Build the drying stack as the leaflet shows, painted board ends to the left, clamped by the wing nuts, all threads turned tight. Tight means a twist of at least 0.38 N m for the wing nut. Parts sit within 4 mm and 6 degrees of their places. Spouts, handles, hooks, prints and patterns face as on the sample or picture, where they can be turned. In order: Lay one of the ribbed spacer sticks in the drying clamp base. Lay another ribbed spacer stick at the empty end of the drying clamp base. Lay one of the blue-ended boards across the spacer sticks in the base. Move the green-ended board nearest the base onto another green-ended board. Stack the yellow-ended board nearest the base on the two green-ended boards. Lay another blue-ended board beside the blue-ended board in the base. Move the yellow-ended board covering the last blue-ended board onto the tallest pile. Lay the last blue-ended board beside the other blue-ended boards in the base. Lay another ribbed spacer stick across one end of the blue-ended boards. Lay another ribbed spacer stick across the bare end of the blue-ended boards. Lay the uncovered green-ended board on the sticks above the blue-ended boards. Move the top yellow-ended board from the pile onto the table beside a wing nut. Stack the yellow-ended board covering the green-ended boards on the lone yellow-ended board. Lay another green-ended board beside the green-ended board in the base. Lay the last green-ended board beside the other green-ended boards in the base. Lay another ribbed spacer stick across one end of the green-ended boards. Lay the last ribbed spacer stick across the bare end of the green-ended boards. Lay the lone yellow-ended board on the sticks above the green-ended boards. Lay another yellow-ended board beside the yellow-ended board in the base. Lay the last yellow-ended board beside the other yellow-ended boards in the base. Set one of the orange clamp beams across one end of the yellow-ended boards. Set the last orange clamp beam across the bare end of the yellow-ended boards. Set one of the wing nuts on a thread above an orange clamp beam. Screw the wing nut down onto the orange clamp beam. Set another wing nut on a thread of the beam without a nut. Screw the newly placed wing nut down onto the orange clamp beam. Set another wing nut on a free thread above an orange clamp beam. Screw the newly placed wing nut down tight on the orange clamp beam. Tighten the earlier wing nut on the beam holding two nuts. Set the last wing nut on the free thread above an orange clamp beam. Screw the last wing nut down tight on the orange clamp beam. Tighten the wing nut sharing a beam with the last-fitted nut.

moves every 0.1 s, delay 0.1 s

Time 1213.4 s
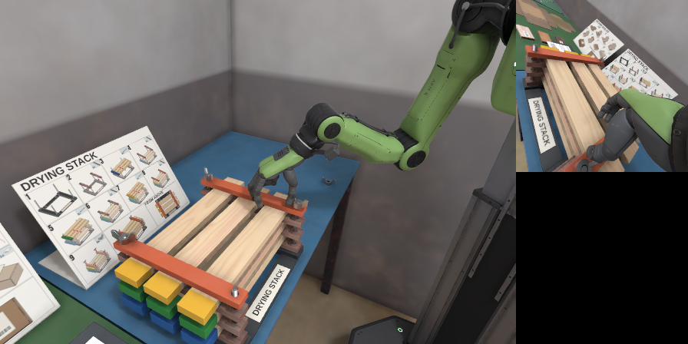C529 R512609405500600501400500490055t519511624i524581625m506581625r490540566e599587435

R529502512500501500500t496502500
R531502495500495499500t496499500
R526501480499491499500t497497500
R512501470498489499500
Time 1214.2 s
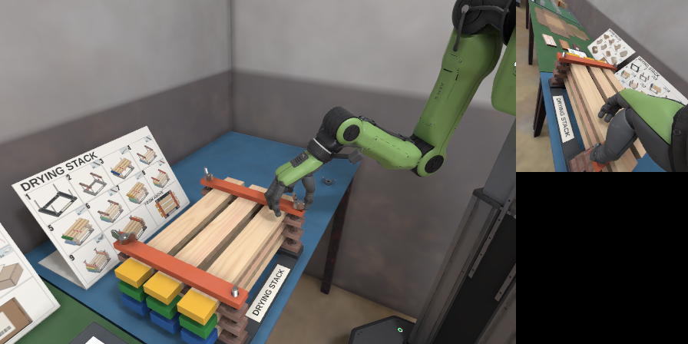C529 R520609398500600499402500479057t512509625i524581625m506581625r490540566e608588430

R474500516501508500500t503503500
R485500527501510501500t502505499
R498500533501510501500
R513500529501507501500t497504499
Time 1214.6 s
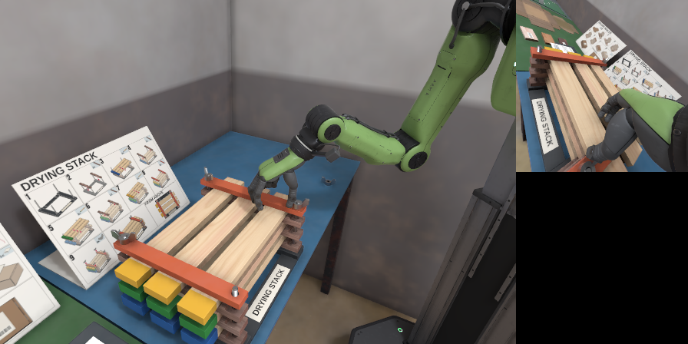C529 R512609405500600500400500491055t519511625i524581625m506581625r490540566e599587434

R524501519501503500500
R530502503500498500500t495500500
R529502487499493500500
R520501474499490499500t498497501
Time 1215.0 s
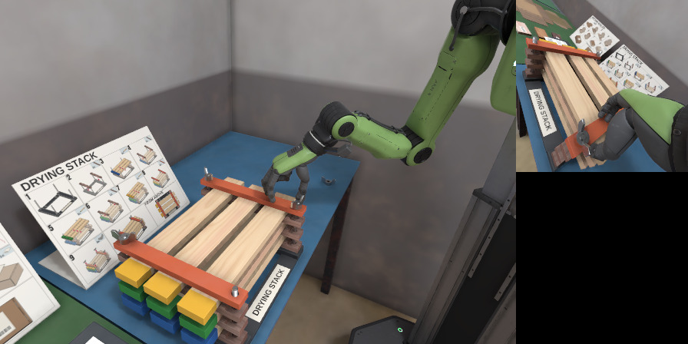C529 R521609410499600501400499493050t514516624i524581625m506581625r490540566e607587442

R507500467499489499500
R490500469499492499500t502497500
R478501477499496500500t503498500
R471500493500501500500t504500500
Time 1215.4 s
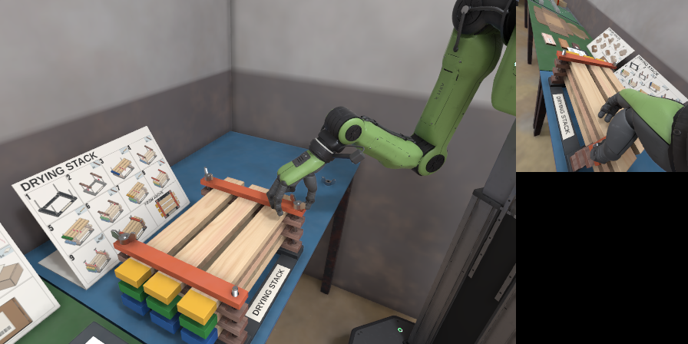C529 R522610398501600499402500480056t512510624i524581625m506581625r490540566e609588432

R471500509501506500500t503503500
R479500523501509501500t502504500
R491500531501510501500t500505500
R505500530501509501500t498504500
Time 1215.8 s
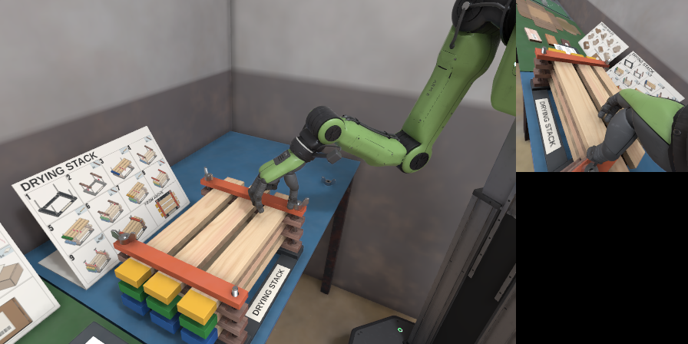C529 R512610402500600500401500487056t517510624i524581625m506581625r490540566e600587432

R516500523501505501500t496503500
R522502511
R521502502500498500500t495499500
R514502499t496496500
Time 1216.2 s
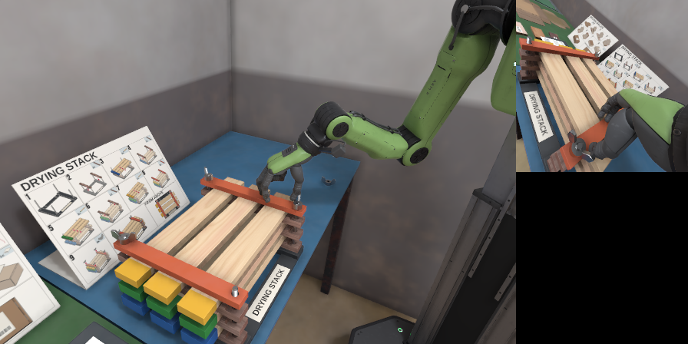C529 R518609411499600501400499495049t516517624i524581625m506581625r490540566e604586442

Rt497494500
R503502500t499493500
Rt500492500
R502501500t501492500
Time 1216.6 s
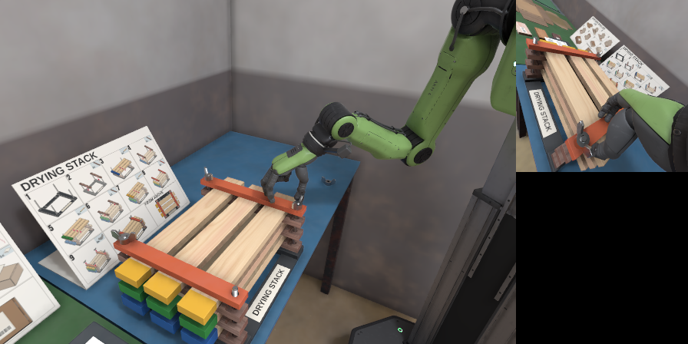C529 R519609411499600501400499494049t513517624i524581625m506581625r490540566e607587442

R496496501500501500500t502492500
R491491500500502500500t502492500
R495486488500497499500t502497500
R502486475499492499500t501502500
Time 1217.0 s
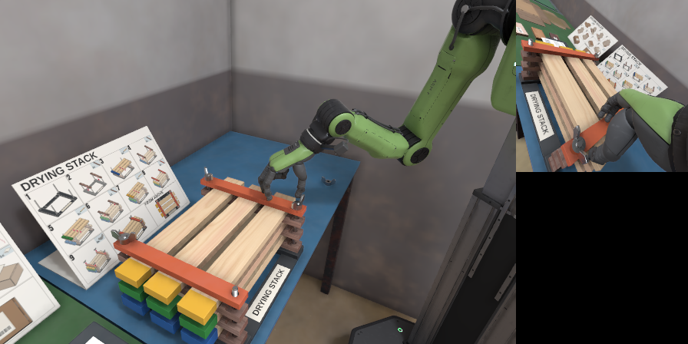C529 R517607411499600501400499495057t514509624i524581625m506581625r490540566e604587442

R504494469498490500500t501504500
R504503470498490500500
R502511481499493499500
R499515495
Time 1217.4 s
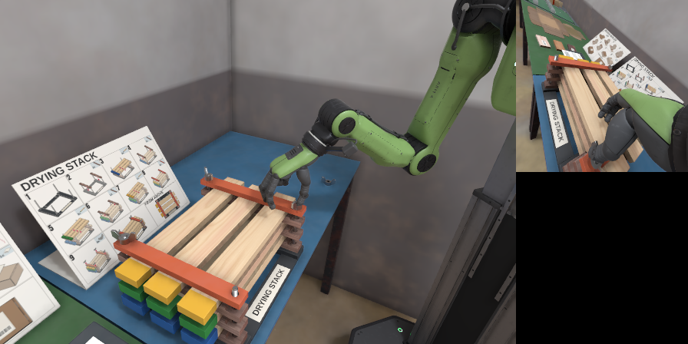C529 R519606398500600499402500481054t515512624i524581625m506581625r490540566e604588431

R489511508500503500500
R482504514500506501500
R486500511500505501500t499501500
R493500505t494505500
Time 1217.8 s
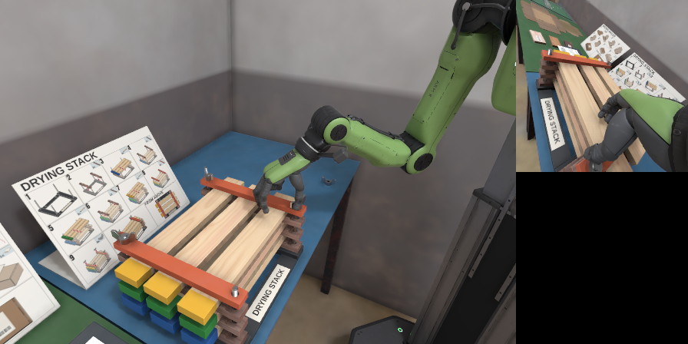C529 R514609401500600499401500486060t522506624i524581625m506581625r490540566e602587432

Rt490508500
Rt489509500
Rt488510499
Rt487510499
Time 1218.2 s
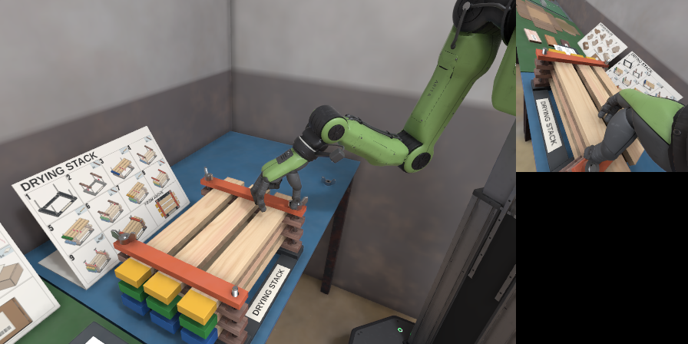C529 R514609402500600499401500487058t521508625i524581625m506581625r490540566e601587433

Rt488509499
R499501503501500500500t489508499
R499501505t489507499
R499501508501501500500
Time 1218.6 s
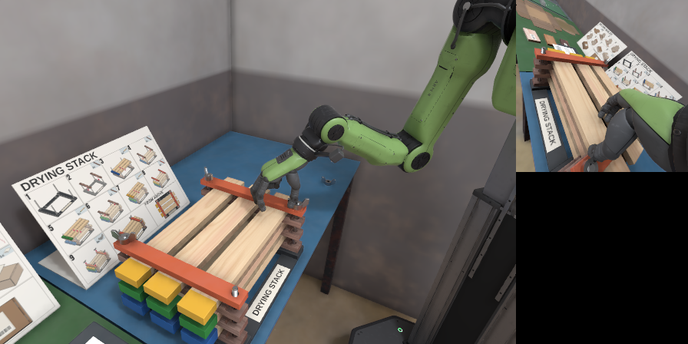C529 R513609403500600500401500488052t517514624i524581625m506581625r490540566e601587433

R500501509501502500500
R500501507
Rt488500498
R501503501500499500500t488497499
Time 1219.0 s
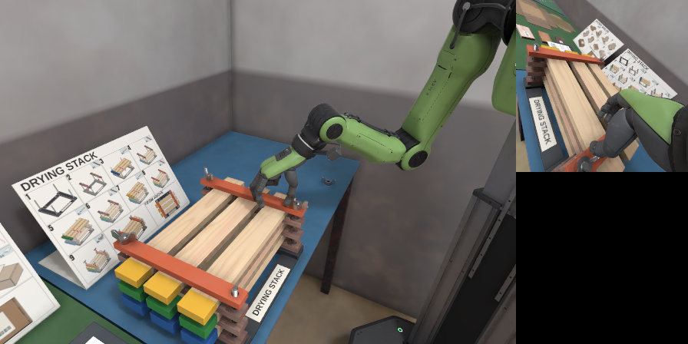C529 R513609405500600501400500491047t516519624i524581625m506581625r490540566e600587436

R502502500t488495499
Rt489494499
R501498495500497500500t489493499
R501493490500496500500t490492499
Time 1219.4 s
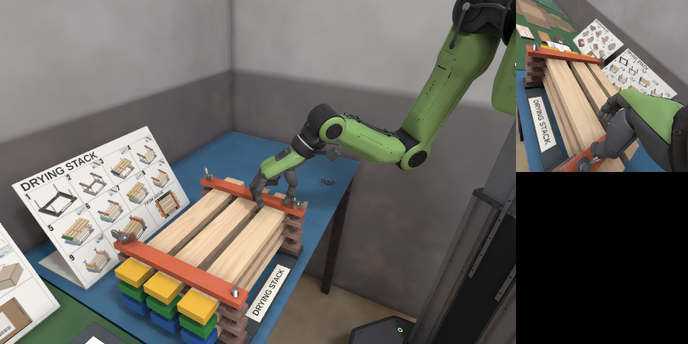C529 R512609405500600500400500491048t514518624i524581625m506581625r490540566e600587436

R510487494t493491499
R522485501t498492500
R530493506t499491500
R531503507t499487500
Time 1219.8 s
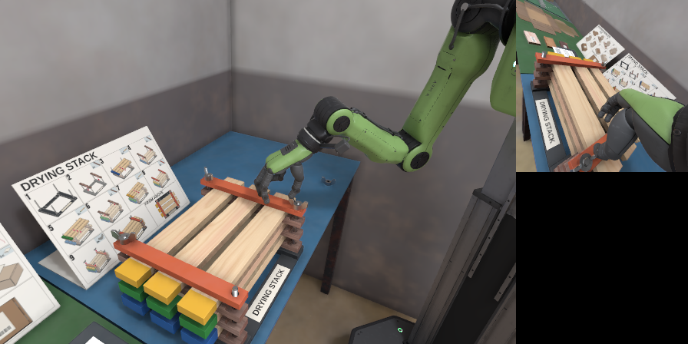C529 R517604404499600500401499488051t508515623i524581625m506581625r490540566e601587435

R520510504499499499500t506499501
R506515499t507503501
R494513488500497499500
R488505479499494500500t503503500
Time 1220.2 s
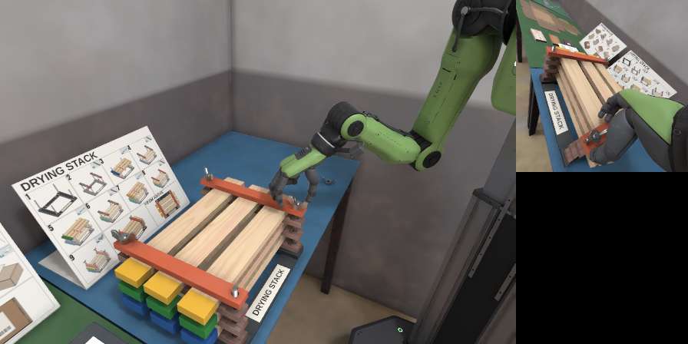C529 R524608406500600500401500487056t512510624i524581625m506581625r490540566e610588437

R490500482499495500500
hold
Rt511510501
Rt513512501
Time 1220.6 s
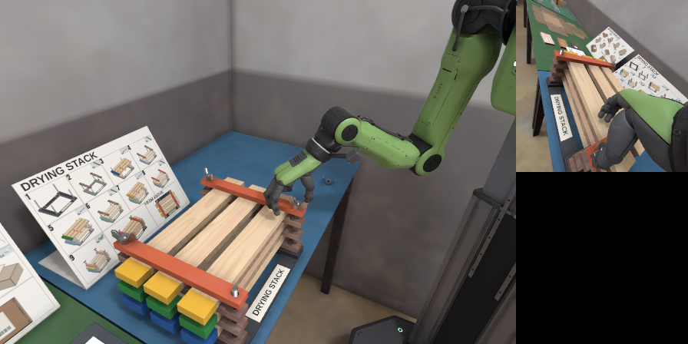C529 R521610400501600499402500481062t506504623i524581625m506581625r490540566e608588431

Rt515513501
Rt516515501
Rt517516501
R495499497t518517500
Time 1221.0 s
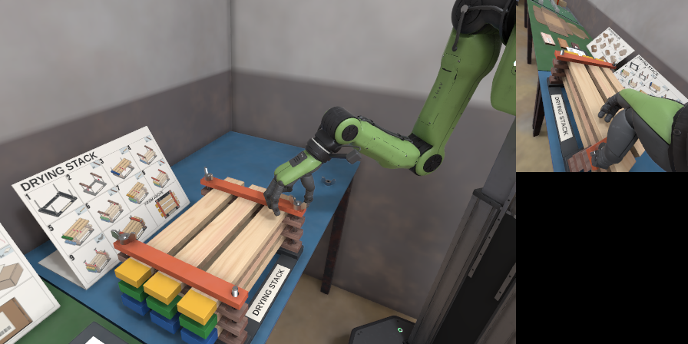C529 R522610400501600499402500480060t507506624i524581625m506581625r490540566e608588431

R493499495t519517500
R493498495t519518499
Rt518520499
R495498499500501501500t514522498
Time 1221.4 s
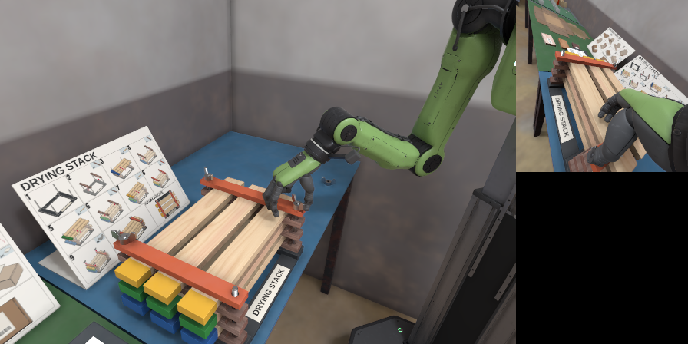C529 R521610399501600499402501480060t517506624i524581625m506581625r490540566e607588430

R496499500t508521498
Rt495501500
Rt489489501
Rt488487501
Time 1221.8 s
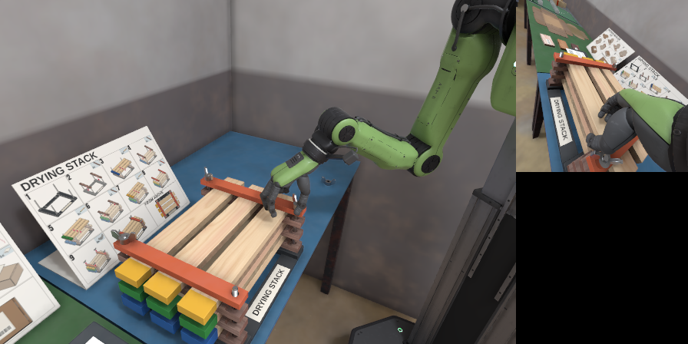C529 R519609398500600499402500480041t526525623i524581625m506581625r490540566e606588430

R501500501t490487501
R500500499t489486501
R497497493500497500500t488486500
R496493489500496500500t487487499
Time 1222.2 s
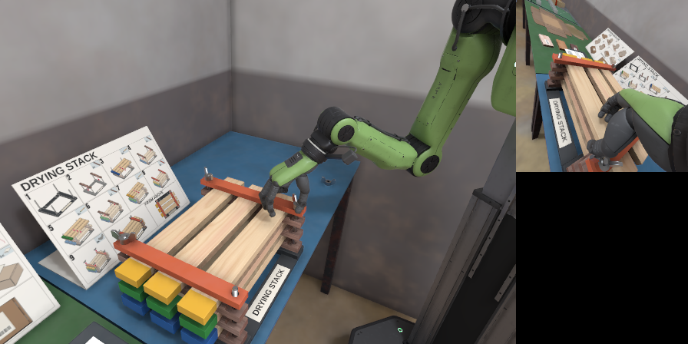C529 R518609397500600499402500481049t520517624i524581625m506581625r490540566e605588430

R498487492t491489499
R500482502500502500500
R502481522501508500500t499497500
R503484531502510500500t504503501
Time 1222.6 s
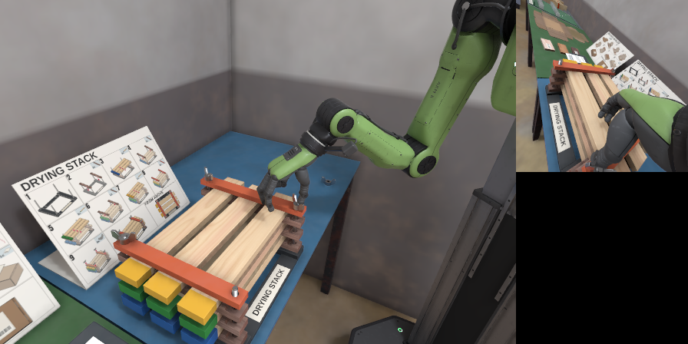C529 R517604396500600499402500479060t509506624i524581625m506581625r490540566e602587428

R502491521501507500500t506507501
hold
Rt503504500
hold
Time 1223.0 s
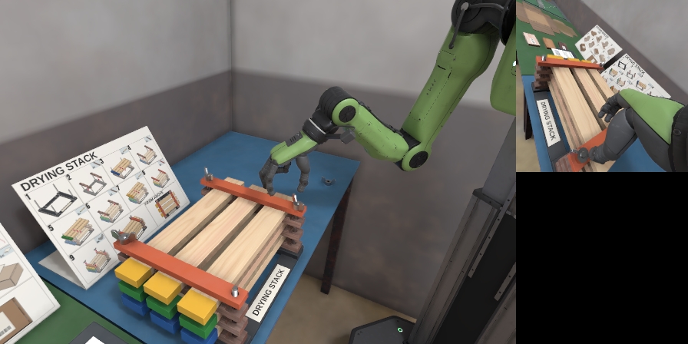C529 R518600405500600500401500489055t514511625i524581625m506581625r490540566e601587435

R500500500t501501500
hold
hold
R500501501
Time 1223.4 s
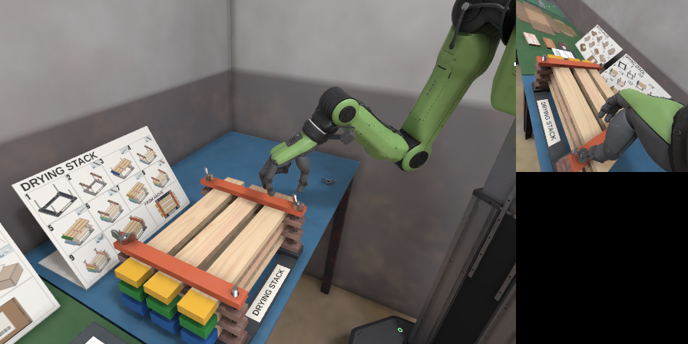C529 R518600405500600500401500489054t515512624i524581625m506581625r490540566e600587435

hold
R500500500
hold
hold
R504501496500498500500
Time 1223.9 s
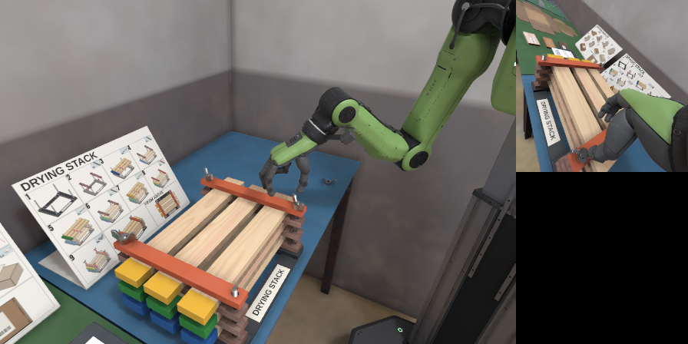C529 R518600405500600500401500489054t515512624i524581625m506581625r490540566e601587435

R509503492499497500500
R512509491499496500500
R512515491499495500500
R508519493
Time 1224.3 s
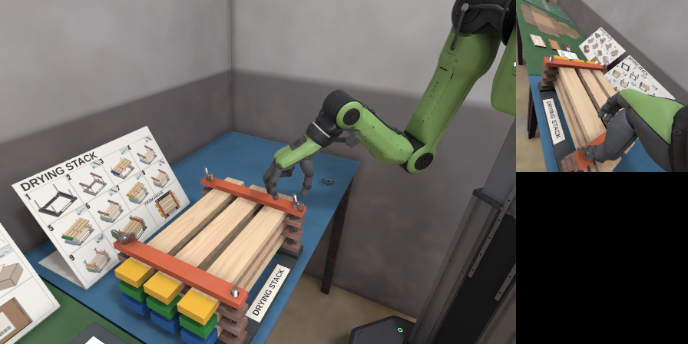C529 R521601402500600499401500485054t515512624i524581625m506581625r490540566e604588433

R502520496500498500500
R490514496
R480506493
R482500493
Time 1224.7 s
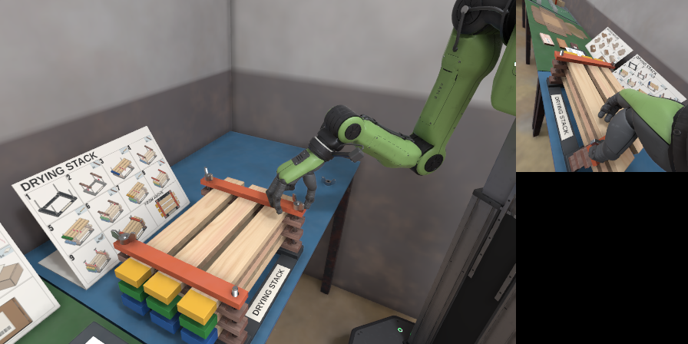C529 R522609400500600499402500481055t515511625i524581625m506581625r490540566e608588432

R489499496t501510500
Rt503516500
Rt503520500
Rt504522500
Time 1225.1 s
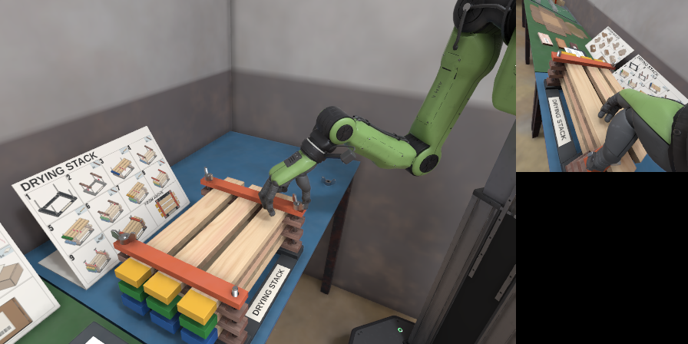C529 R518609399501600499402501481067t513499624i524581625m506581625r490540566e604588430

Rt504525499
Rt504527499
R492499498t505529498
R490499497t505531497
R490499497t505533497
Rt506535496
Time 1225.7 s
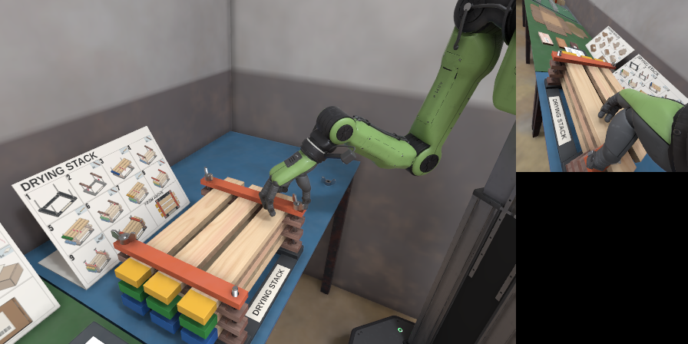C529 R519609399501600499402501481066t513500624i524581625m506581625r490540566e604588430

Rt506537495
Rt506538495
Rt506539494
Rt507540494
R489499497t507541493
R499497500
R511495504t507541493
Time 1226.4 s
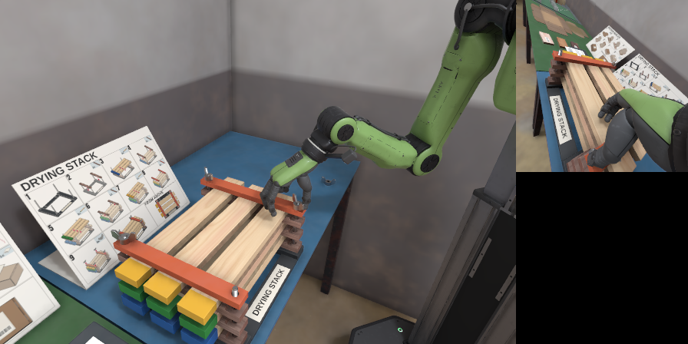C529 R520609399502600500402502481062t513504624i524581625m506581625r490540566e604588430

R511489504
R502481501t506527493
R489476505500504501500t505520494
R479476511501508501500t504517496
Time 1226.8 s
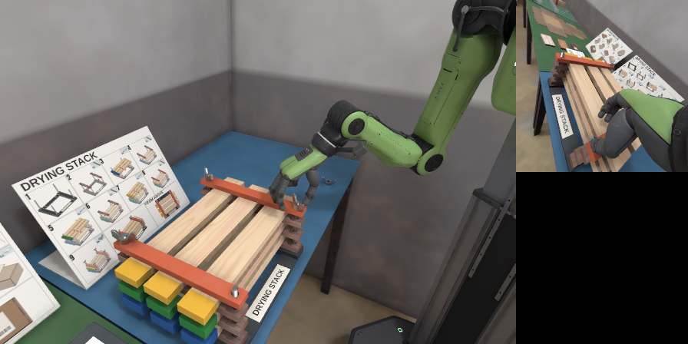C529 R524605401500600499402500482040t517526622i524581625m506581625r490540566e609588432

R482486512501507500500t499494502
R493495507t496477505
Rt495476504
Rt497484502
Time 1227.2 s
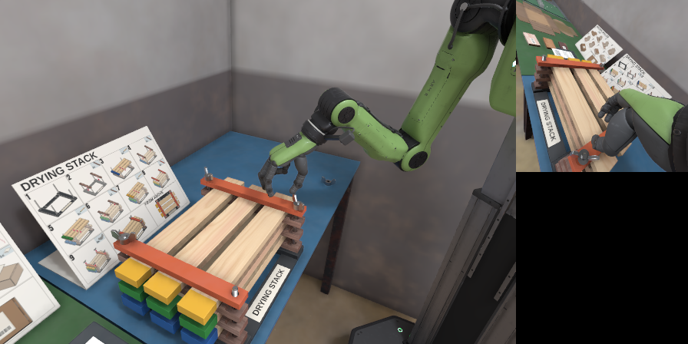C529 R518600404500600500401500489037t518529622i524581625m506581625r490540566e601587435

hold
hold
R498500500
R499500499
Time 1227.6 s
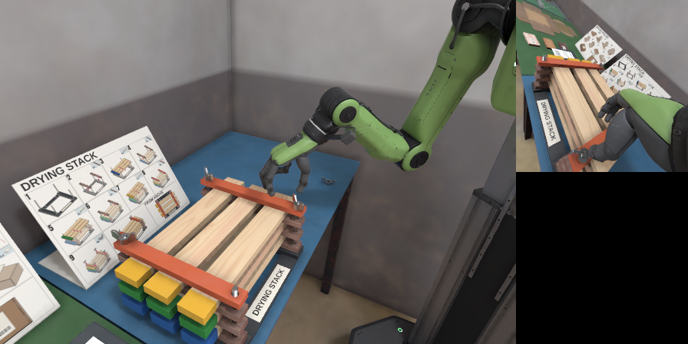C529 R518600405500600500401500489053t515513624i524581625m506581625r490540566e601587435

R500500498
hold
R500500499500500500500
hold
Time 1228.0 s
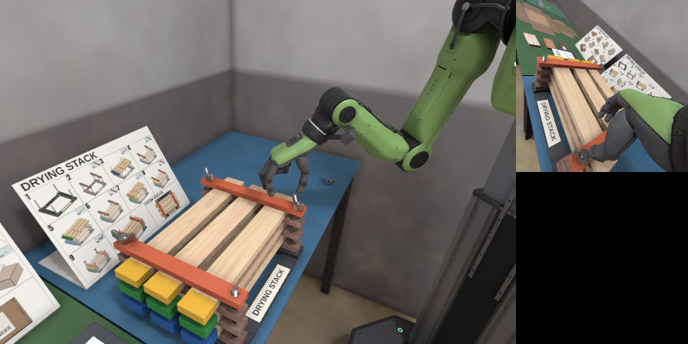C529 R518600404500600500401500489053t515513624i524581625m506581625r490540566e601587435

R497500501
R491499504501501500500
R480499507502502500500
R465501511503504500500
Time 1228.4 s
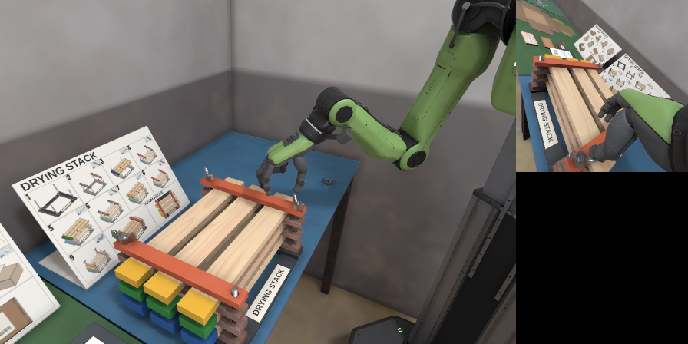C529 R515599405500600501400500490053t515513624i524581625m506581625r490540566e599587435

R454503515503506501500
R449503516502507500500
R449502516502507500500
R450501515501508500500
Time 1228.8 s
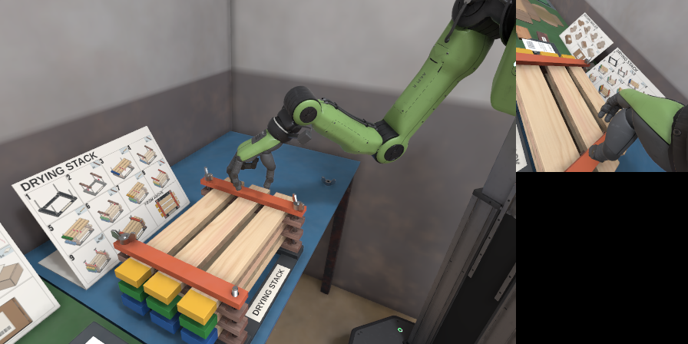C529 R496601412501600505400501499053t515513624i524581625m506581625r490540566e585582436

R450500515499509501500
R450498515498509501500
R455496514498508502500
R466495510498506502500
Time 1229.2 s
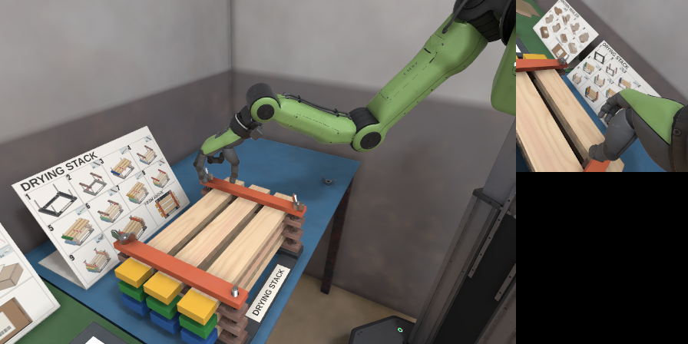C529 R475600418501600503401501511053t515513624i524581625m506581625r490540566e568573435

R480496506498504502500
R492498503499502501500
hold
hold
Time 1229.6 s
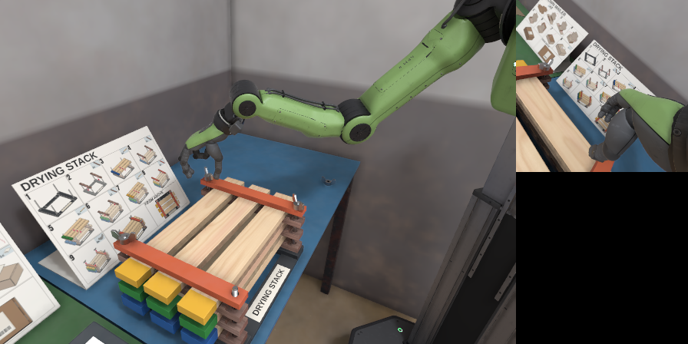C529 R467599420500600501401500516053t515513624i524581625m506581625r490540566e561568434

hold
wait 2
R501499500
hold
R501500500
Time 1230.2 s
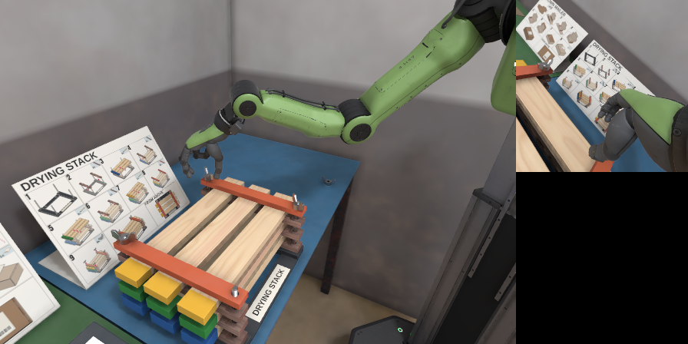C529 R467599420499600501401499516053t515513624i524581625m506581625r490540566e561568434

hold
hold
B502500497
B508500484
B515500470
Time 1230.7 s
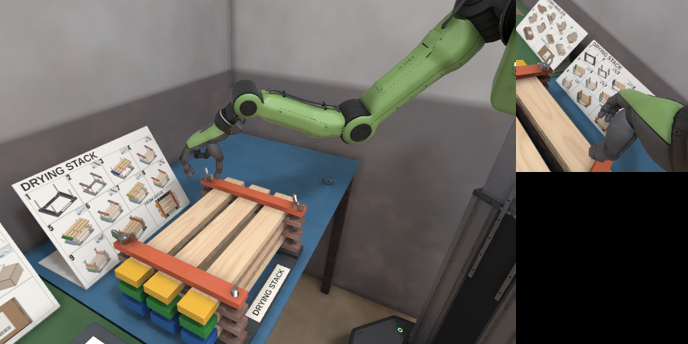C529 R467599421499600501401499517053t515513624i524581625m506581625r490540566e562568435

R499501502 B519500467
R498502501 B516500477
B508500492
R501498497
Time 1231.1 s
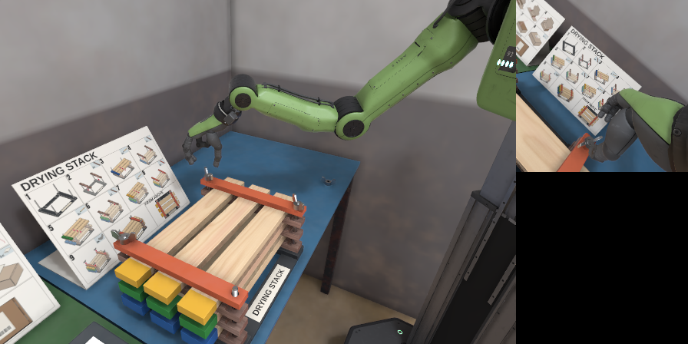C529 R464600438500600501404499527053t515513624i524581625m506581625r490540566e560568442

hold
hold
hold
hold
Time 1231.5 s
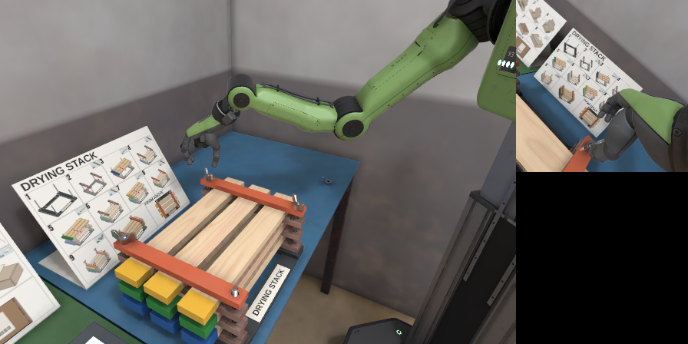C529 R464599436499600501403499526053t515513624i524581625m506581625r490540566e559568441

hold
hold
hold
hold
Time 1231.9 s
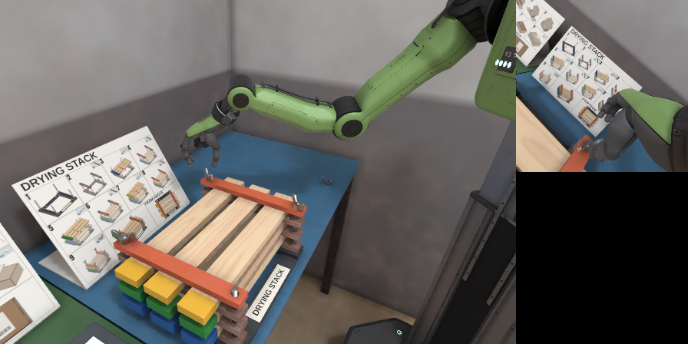C529 R464599437500600501404499527053t515513624i524581625m506581625r490540566e559568441

R500503500
R500507499499501499500
R501512497499500499500
R501516497
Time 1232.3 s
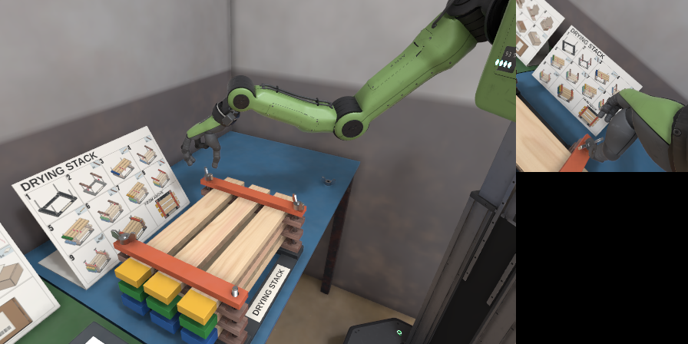C529 R464601437500600500404500527053t515513624i524581625m506581625r490540566e559568441

R501520498500499500500
R498520498500498500500
R488512494500497501500
R479503490499497501500
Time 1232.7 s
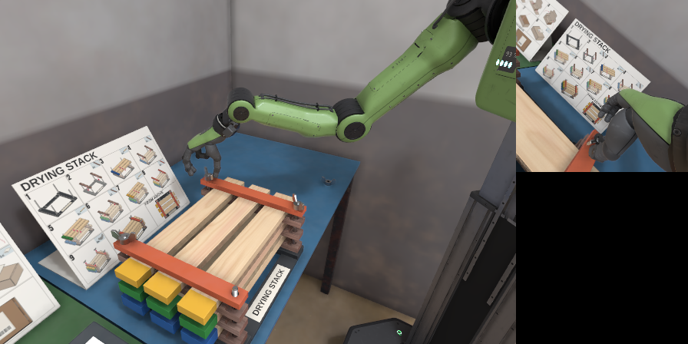C529 R464609436501600500403501525053t515513624i524581625m506581625r490540566e561569440

R483499492
R491499497500499500500
R496499499t506510501
Rt507512501
